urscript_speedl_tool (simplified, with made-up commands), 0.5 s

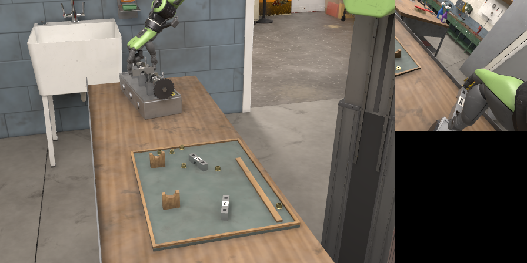R -202 498 1569, 0 100 0, -85 0 -52, 52, tips 15 1 124, 15 90 125, 7 45 62, -10 43 56. Base. Camera 1562, -1 43 90, 100 1 0

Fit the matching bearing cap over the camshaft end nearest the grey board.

speedl(in_tool([-0.002, -0.001, -0.001, 0.00, 0.00, 0.00]), a=5)
rq_move(157)
set_thumb([0.000, 0.000, 0.000])
set_index([0.000, 0.000, 0.000])
set_middle([0.000, 0.000, 0.000])
set_ring([0.000, 0.000, 0.000])
set_base([-0.001, 0.000, -0.302])
